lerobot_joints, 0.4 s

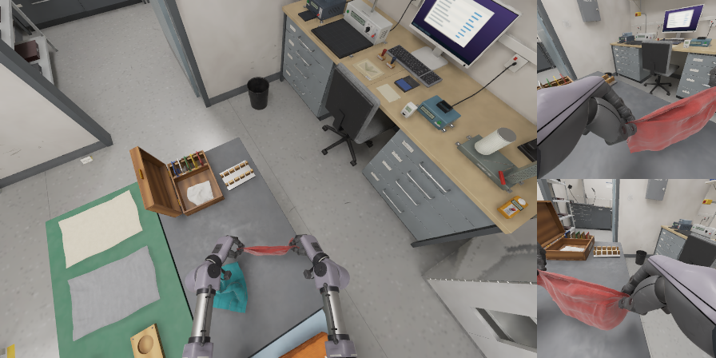R joints -24 -7 96 41 -36 -24, 319 -108 960, 7 51 -86, 99 4 10, 0, tips 14 39 125, 21 51 126, 5 50 125, -12 43 56, -28 40 51. L joints -22 -6 95 42 -37 -24, 325 108 958, 7 -52 -85, -99 4 -10, 0, tips 16 -31 124, 20 -46 124, 5 -44 123, -12 -43 56, -28 -40 51. Torso joints 776. Base. Camera 220 -2 1866, 41 -1 -91, -3 -100 0
{"right_j1.pos": -23.5, "right_j2.pos": -6.9, "right_j3.pos": 96.2, "right_j4.pos": 41.2, "right_j5.pos": -36.5, "right_j6.pos": -24.1, "right_grip.pos": 0, "right_thumb_x.pos": 14.0, "right_thumb_y.pos": 39.3, "right_thumb_z.pos": 125.2, "right_index_x.pos": 20.8, "right_index_y.pos": 51.4, "right_index_z.pos": 125.9, "right_middle_x.pos": 5.0, "right_middle_y.pos": 49.8, "right_middle_z.pos": 124.6, "right_ring_x.pos": -11.8, "right_ring_y.pos": 43.1, "right_ring_z.pos": 55.7, "right_little_x.pos": -27.7, "right_little_y.pos": 40.2, "right_little_z.pos": 51.1, "left_j1.pos": -22.3, "left_j2.pos": -6.3, "left_j3.pos": 95.1, "left_j4.pos": 42.0, "left_j5.pos": -36.7, "left_j6.pos": -24.4, "left_grip.pos": 0, "left_thumb_x.pos": 15.7, "left_thumb_y.pos": -31.2, "left_thumb_z.pos": 123.7, "left_index_x.pos": 20.3, "left_index_y.pos": -46.1, "left_index_z.pos": 124.2, "left_middle_x.pos": 5.0, "left_middle_y.pos": -43.5, "left_middle_z.pos": 123.3, "left_ring_x.pos": -11.8, "left_ring_y.pos": -42.8, "left_ring_z.pos": 55.6, "left_little_x.pos": -27.8, "left_little_y.pos": -40.5, "left_little_z.pos": 50.8, "t1.pos": 776.3, "forward.pos": 0.0, "left.pos": 0.0, "turn_left.pos": 0.0}

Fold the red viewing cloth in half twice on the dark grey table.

{"right_j1.pos": -23.5, "right_j2.pos": -6.9, "right_j3.pos": 96.2, "right_j4.pos": 41.4, "right_j5.pos": -36.5, "right_j6.pos": -24.1, "right_grip.pos": 0, "right_thumb_x.pos": 16.0, "right_thumb_y.pos": 55.3, "right_thumb_z.pos": 120.2, "right_index_x.pos": 19.8, "right_index_y.pos": 41.4, "right_index_z.pos": 122.9, "right_middle_x.pos": 5.0, "right_middle_y.pos": 44.8, "right_middle_z.pos": 122.6, "right_ring_x.pos": -11.6, "right_ring_y.pos": 42.6, "right_ring_z.pos": 55.5, "right_little_x.pos": -27.5, "right_little_y.pos": 40.2, "right_little_z.pos": 51.0, "left_j1.pos": -22.3, "left_j2.pos": -6.2, "left_j3.pos": 95.2, "left_j4.pos": 41.9, "left_j5.pos": -36.7, "left_j6.pos": -24.3, "left_grip.pos": 0, "left_thumb_x.pos": 16.0, "left_thumb_y.pos": -40.1, "left_thumb_z.pos": 121.2, "left_index_x.pos": 19.8, "left_index_y.pos": -40.2, "left_index_z.pos": 121.5, "left_middle_x.pos": 5.0, "left_middle_y.pos": -40.5, "left_middle_z.pos": 121.4, "left_ring_x.pos": -11.5, "left_ring_y.pos": -42.0, "left_ring_z.pos": 56.2, "left_little_x.pos": -27.6, "left_little_y.pos": -40.6, "left_little_z.pos": 50.8, "t1.pos": 776.3, "forward.pos": -5.0, "left.pos": -20.0, "turn_left.pos": 2.5}
